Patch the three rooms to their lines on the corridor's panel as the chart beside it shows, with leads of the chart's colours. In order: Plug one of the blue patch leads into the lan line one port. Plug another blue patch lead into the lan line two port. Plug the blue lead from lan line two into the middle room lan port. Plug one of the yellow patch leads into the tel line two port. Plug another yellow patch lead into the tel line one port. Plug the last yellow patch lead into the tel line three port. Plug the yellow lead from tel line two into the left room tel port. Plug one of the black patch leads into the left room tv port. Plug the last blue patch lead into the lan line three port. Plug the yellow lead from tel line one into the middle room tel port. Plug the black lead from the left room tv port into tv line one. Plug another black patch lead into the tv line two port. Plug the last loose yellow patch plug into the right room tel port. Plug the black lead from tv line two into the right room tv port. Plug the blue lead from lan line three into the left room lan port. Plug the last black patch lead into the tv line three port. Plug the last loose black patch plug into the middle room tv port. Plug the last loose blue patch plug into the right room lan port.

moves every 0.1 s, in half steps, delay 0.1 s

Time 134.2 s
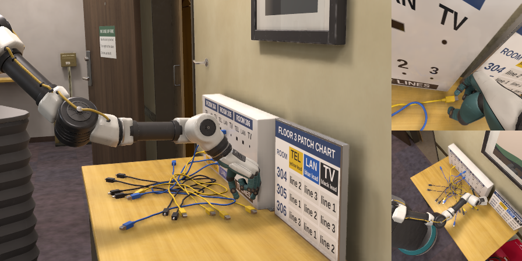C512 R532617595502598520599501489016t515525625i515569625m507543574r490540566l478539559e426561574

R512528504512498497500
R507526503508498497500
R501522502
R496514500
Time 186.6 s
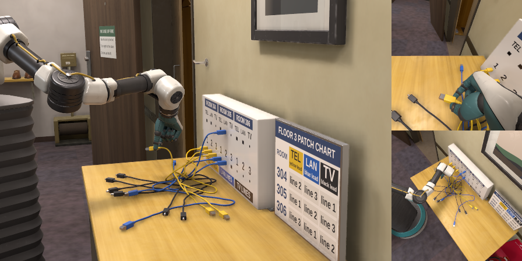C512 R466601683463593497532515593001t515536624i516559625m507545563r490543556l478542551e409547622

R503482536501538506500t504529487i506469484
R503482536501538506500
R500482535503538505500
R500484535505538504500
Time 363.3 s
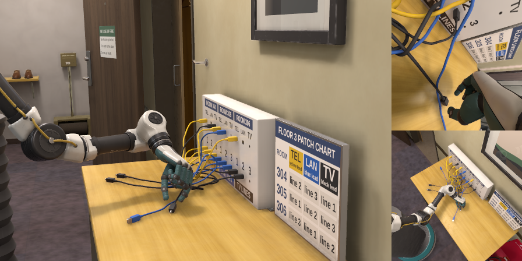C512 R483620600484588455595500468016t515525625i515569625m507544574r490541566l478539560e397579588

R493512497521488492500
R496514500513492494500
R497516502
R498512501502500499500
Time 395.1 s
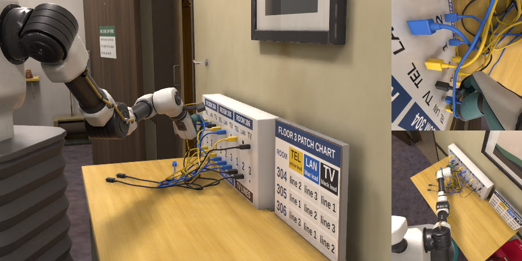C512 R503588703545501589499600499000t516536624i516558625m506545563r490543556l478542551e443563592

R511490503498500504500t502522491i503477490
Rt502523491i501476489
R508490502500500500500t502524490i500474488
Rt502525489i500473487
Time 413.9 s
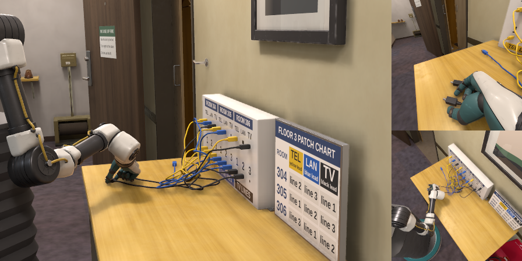C512 R430625672443576533550500587013t516527625i515567626m506544574r490540566l478539559e400587569

Rt498503499
Rt500512496i502489496m500500498r500500499l501500499
Rt501523491i504479491m500500497r500500497l501500497
Rt502528488i505473487m500500497
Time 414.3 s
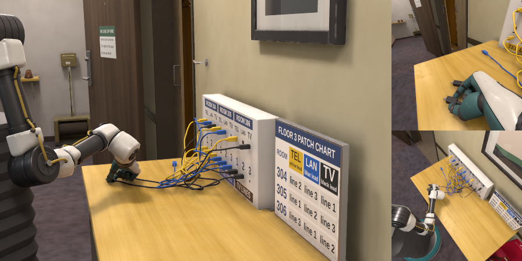C512 R430625672443575533550500587003t517534625i516560626m506544574r490540566l479539559e400587569

Rm500500497r500500497
R498496501m500500497r500500497l500500498
R498488501m500500497l500500498
R500476500t501524490i504476489m500500497r500500497l501501498
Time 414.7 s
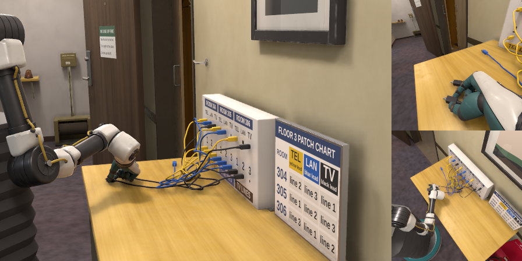C512 R430626672443576533550500587001t517535624i516559625m506544570r490540562l479539556e400587569

R502462499t500515495i502484494m500500497r500500497l501501498
R502458496t500512496i502488496m500500497l500501498
R506460494m500500497r500501498l500500498
R507470496m500500497l500501498
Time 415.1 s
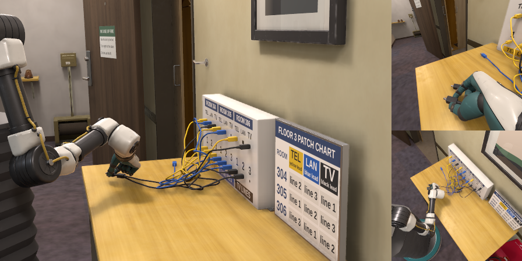C512 R431620672443576532550500587002t516535624i516559625m507544566r491540559l479540553e402587568

R503484498m500501498r499501499
hold
Rm500501499r499501499l500501499
hold
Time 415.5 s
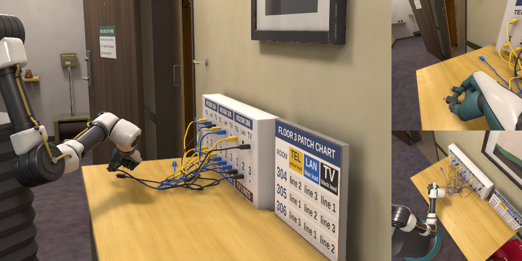C512 R432616671443576532550500587002t516535624i516559625m507545563r490541557l478542551e404586566

R498496501
R502484499500502500500t501512496r500502499
R504470495500508500500
R508464490501518502500
R511464484501526502500
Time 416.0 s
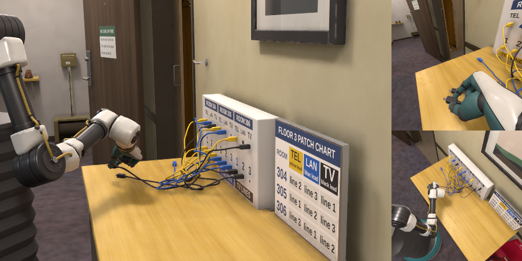C512 R433613670444576535553500585003t516534624i516559625m507545563r490543556l478542550e405585565

R519466477501532502500
R524466471501536502500
R528470469503538501500t501514496i502486495
R531474467503538501500t502517494i503483493
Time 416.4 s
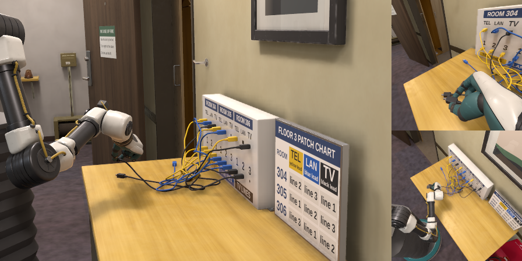C512 R438606666453574547571500570003t516534624i516559625m507545563r490543556l478542550e404584557

R531478467503538501500t502520493i503481492
R531480467501538502500t502522491i503478490
R533482466501540502500t502525490i503476489
R535482465503540501500t503527488i502473487
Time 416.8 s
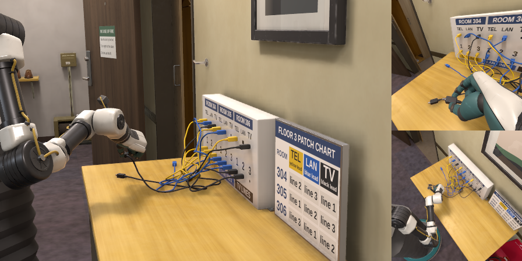C512 R445602659467573559587500549002t516535624i521558625m507545563r490543556l478542550e402581548

R536486464503538501500t505527489
R537488465503538501500t507527488
R537490465503540501500t507527488i504474487
R539490464503540501500
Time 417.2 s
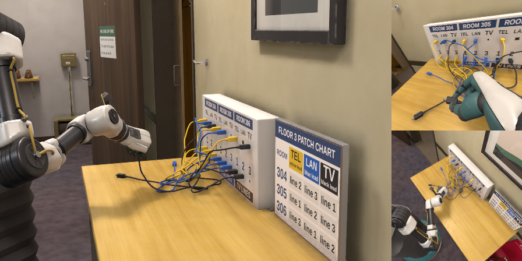C512 R453599651484572567597500523002t516535624i517558625m507545563r490543556l478542550e401578542

R539492464502540499500
R540492466502538499500
R540494466503538501500
R542494465503540501500t499523491i504477490
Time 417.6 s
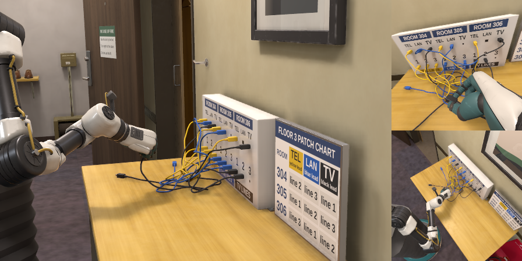C512 R463598643503571570600500496001t520535624i516558625m507545563r490543556l478542550e401576539

R543496467502540499500t499520493i504480492
R543496467502540499500t498517494i503483493
R543498467502538499500t499520492i501479491
R544500465502538499500t500513496i498486495
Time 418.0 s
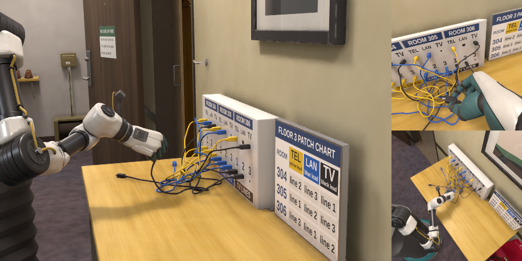C512 R472597635523570568595500468002t517535624i519559625m507545563r490543556l478542550e403575539

R547500466502540499500t502512496i499487495
R548500468502540499500
R548502468502540499500t502514496i502486495
R548506468501538497500t501513496i502488496
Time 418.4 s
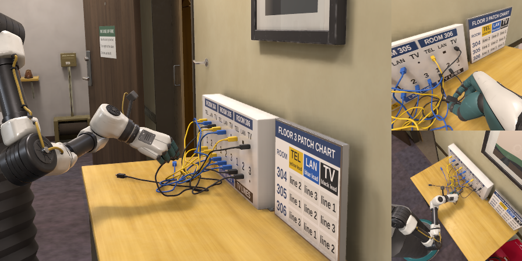C512 R483598628541568561583501444003t518534624i516559625m507545563r490543556l478542550e406576542

R551506468501538497500
R551508468500538500500
R554508469500540500500
R555512471501540497500
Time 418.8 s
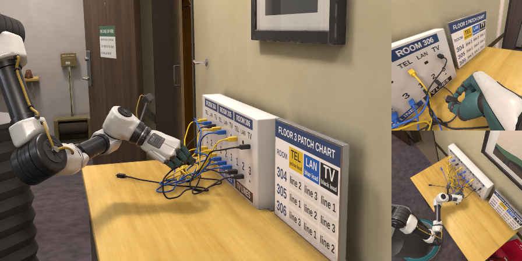C512 R496600619558568546562501421003t518534624i516559625m507545563r490543556l478542550e412578549

R558514471501540497500t500514495i502486495
R559518473501538497500t500512496i502487496
R564522474501538497500
R565526476501536497500
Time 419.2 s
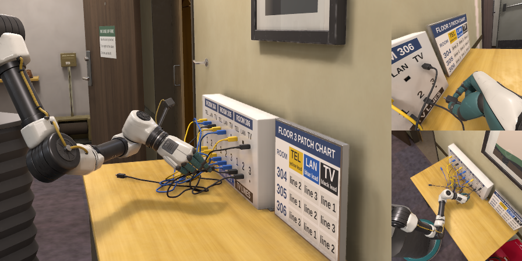C512 R507603613568566531541501409003t518534624i516559626m507545563r490543556l478542550e416579557

R565532483499526498500t500514496i502486495
R558534490500514500500t500516494i503483493
R545530496t500519493i503480492
R531522500t501522492i504478491
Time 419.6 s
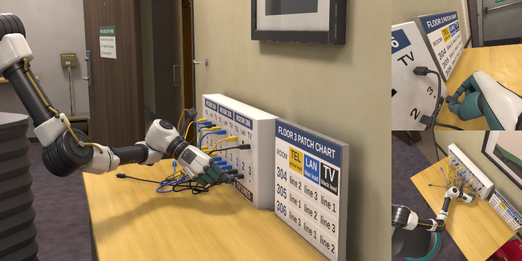C512 R521611610573566520526501403002t518534624i516559625m507545563r490543556l478542550e421579568

R515512502t501524490i505476489
Rt500517494i503483493
Rt499512496i502488495
hold
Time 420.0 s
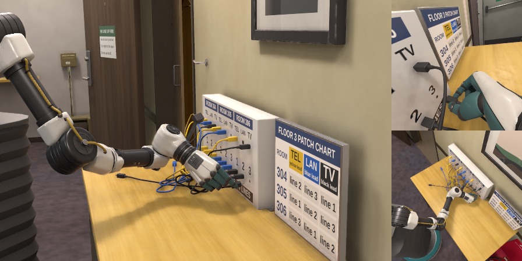C512 R524613610573566520526501403002t518535624i516559625m507545563r490543556l478542550e423578572

hold
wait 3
R498494501
hold
hold
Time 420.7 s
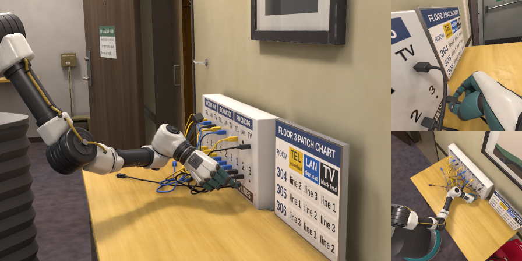C512 R524613610573566520526501403002t518535624i516559625m507545563r490543556l478542550e423578572

hold
R512496504497494499500
R523496507496488498500
R522496505
R511496503
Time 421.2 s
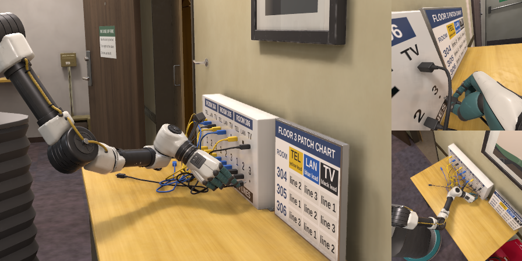C512 R526613611572566522530499405002t518535624i516559625m507545563r490543556l478542550e424578572

R505496504
R505496504
R505496504
R508494505500502500500
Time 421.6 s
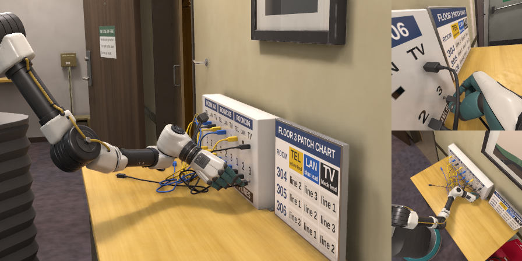C512 R528613611572565523531499405002t517535624i516559625m507545563r490543556l478542550e425577573

R509492506500504500500t500514495i503484494
R508492509500506500500t501517494i503481493
R508492509500506500500t503520493i504478492
Rt503522492i504476490
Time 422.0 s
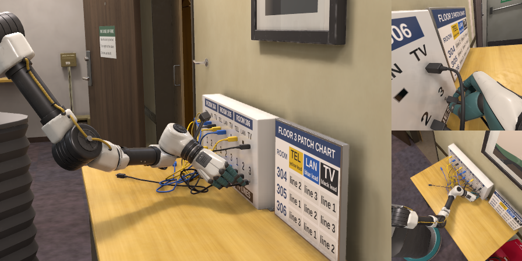C512 R529612612572566521529499404002t515535624i516559625m507545563r490543556l478542550e426577576

Rt504525490i505473488
Rt504525489i503471486
hold
Rt505525489i505472486
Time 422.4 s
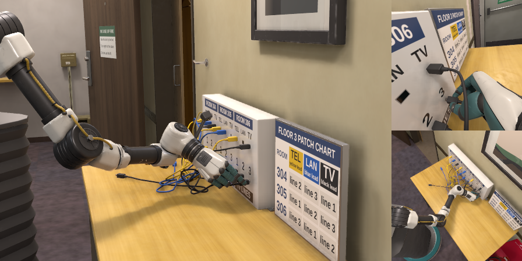C512 R530612612573566519527499404001t515536624i516559625m507545563r490543556l478542550e426577577

R504496507
hold
R503496505t503513496i503486495
R501496502t499500500i500500501
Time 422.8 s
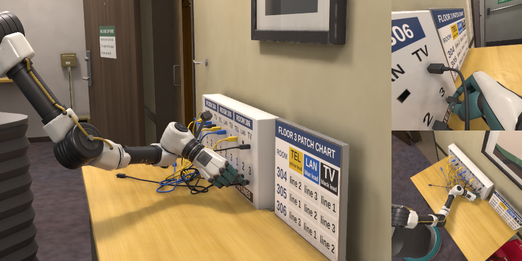C512 R530612612573566519527499404001t515535624i516559625m507545563r490543556l478542550e426577577

R501498502500502500500t499498500i499502500
R500500500500504500500t500496500i499504500
R493502500500508500500
R485500498502512499500
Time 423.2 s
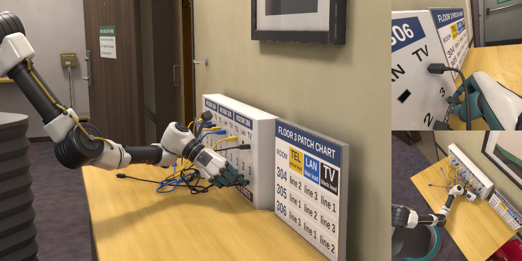C512 R530612612573566518526499403006t514533624i515562626m507545563r490543556l478542550e426577578

R479498497502512499500t500499500i500500499m500500502r500499502l500499501
R478498495502508499500
R481498495l500499501
R489498497500502500500m500499501r500500501l500500501
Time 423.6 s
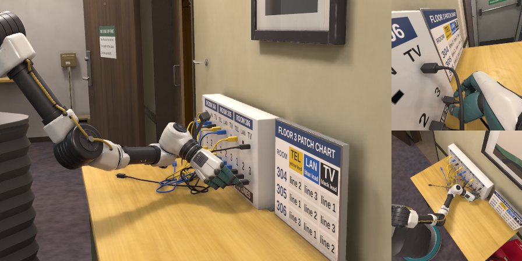C512 R527613611574565514519500402008t515531624i516563625m507545564r490542557l478541551e425578579

Rm500500502r500499504l500500503
Rt500499500m500498505r500499504l501499503
Rm500498505r500500504l501497504
Rt500504500i500497500m499499508r500499505l501498506
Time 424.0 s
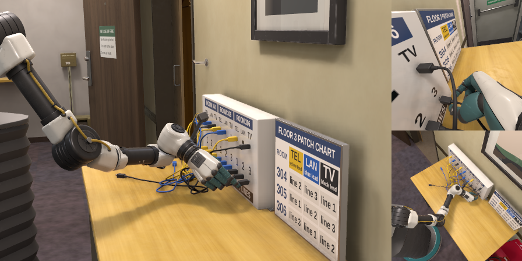C512 R526613610574566513518500402008t515531624i515564625m507544567r490541561l478541554e425578579

R499496503
R499496506r500499503
Rt500504500i500497500m500501501
hold
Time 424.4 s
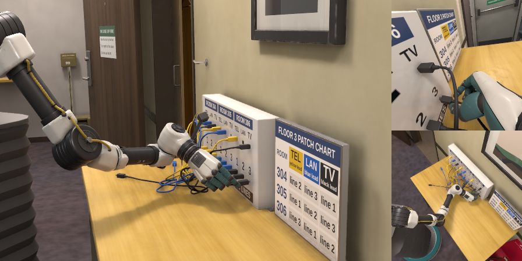C512 R526613611574566513518500402003t515534624i516561625m506543574r490540566l479539560e425578579

R500496500t500504500i500497500
Rt500498500i500497500
R503494501i500498500
R506490501t502507498i501494498m500500499r500500499l500500499
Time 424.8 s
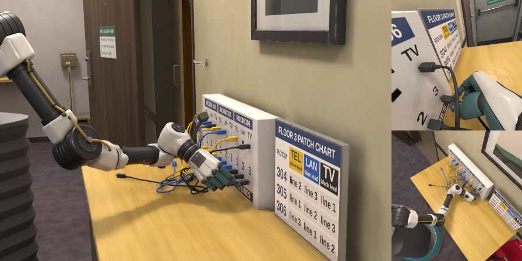C512 R526613611574566513518500402000t514536624i516559625m506544574r490540566l479539560e425578579

R509490506t502510497i501496498m500500498r500500498l500501498
R512492509t503510498m500500497
R516494511t504508498i501495498r500501498l500500498
R521496511t505506499i501493498
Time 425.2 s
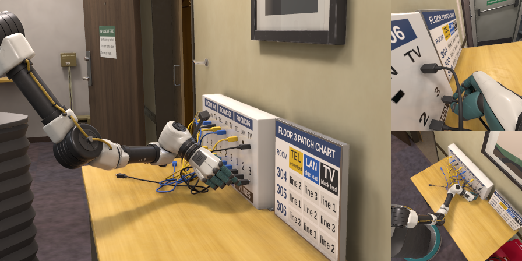C512 R527612612574566513517500402000t512537624i516560625m506544572r490540564l478540558e425577581

R520496509
R518496506
R515496505501500497500t510508498i501491497m500500499
Rt512509498i502490497r500500499l501501499
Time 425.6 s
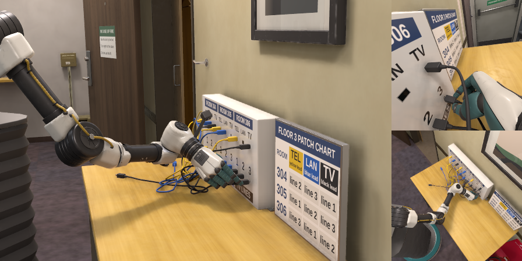C512 R528612613574566513517500402000t508537623i516560625m506544571r490541563l478539557e426577583

Rt508511498i502489497m500500498
R513494506t508512497i502488497r500500499
Rt508513496i502487496r500500499l500500499
Rt504514495i502485495m500500499
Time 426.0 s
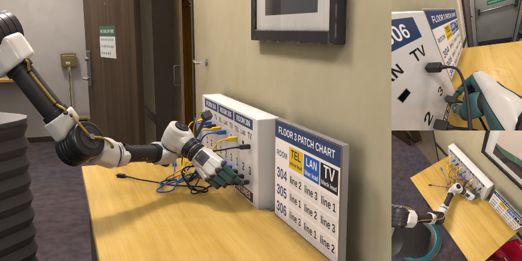C512 R529612613575565513517500402001t511536624i516561626m506544570r490541562l479540556e427577583

Rt502515495i503484494r500500499
Rt502516495i503482494m500500499r500500499l500500499
Rt502517494i503481493m500500499
Rt502518493i503480492m500500499r500501499
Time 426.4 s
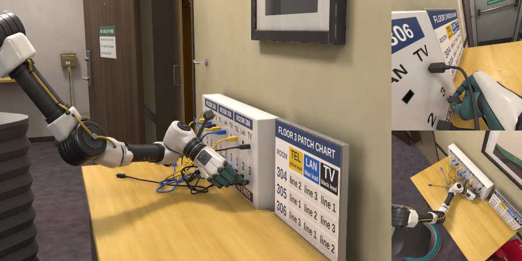C512 R530612613575565513517500401001t512537624i516561626m506544569r490541561l479540555e427576584

Rt501514495i503484494
R501496502t501505499i501495499r499500500
R500496500t500499500i500501500m500500501r500499501
R499496498t500497500i499503500
R498498497t501496500i500504500
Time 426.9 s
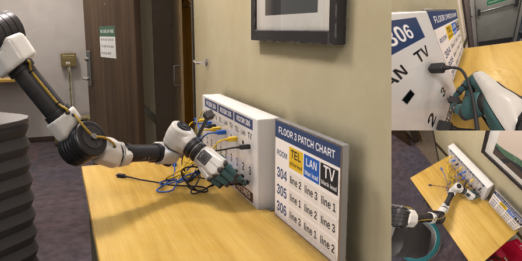C512 R530612613575565513517500402003t511535624i515563626m506544569r490541561l478540555e427576583

R491500494t501497500i500503500
R482500490i500501500
R478498490t500499500
R476498491
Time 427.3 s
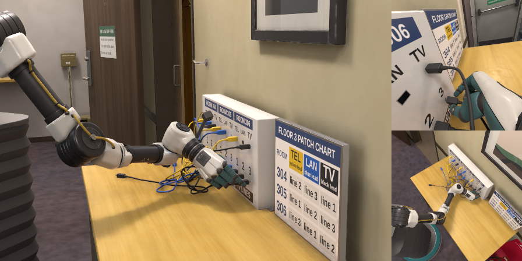C512 R529612612575565513517500402008t512532624i515565626m506544569r490541561l478540555e426577581

hold
hold
Rt501499500m500500502r500500502l500500502
R498496501t502499500i500499500m500499503l500500503
Rt502499500m500499503r500500502
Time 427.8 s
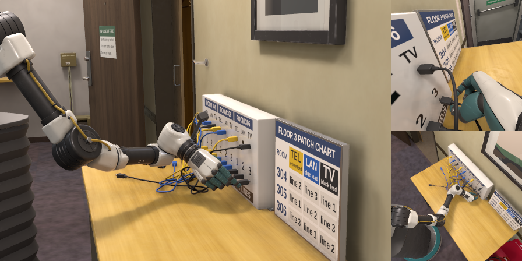C512 R526613611575565513517500402008t512531624i515565626m506544570r490541562l478540555e425578579

R497496502t502505500i501494500m500500503r500500503l501499503
R496498505t501505500i500494500
R497498507501500502500i501493500m500500502
Rt500504500i500493500
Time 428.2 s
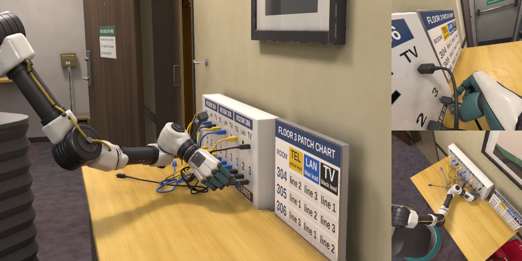C512 R526613611575565513517500402003t515533624i516560626m506544573r490540565l479539559e425578579

Rt500504500i501493500
R501498502t501505499i501493498
R503496501t501507497i501491496m500500498r500500499l500501499
R506492501i501493496m500500497r500500498l500501498
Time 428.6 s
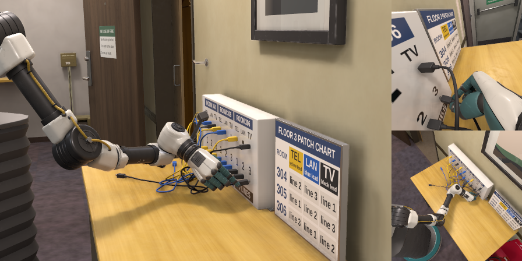C512 R526613611574566513517500401000t515536625i516556627m506543574r490540566l479539559e425578580

R509490504t501509498i502489497
R514490508m500500498r500500498
R519492512i502489497l500500499
R524494516
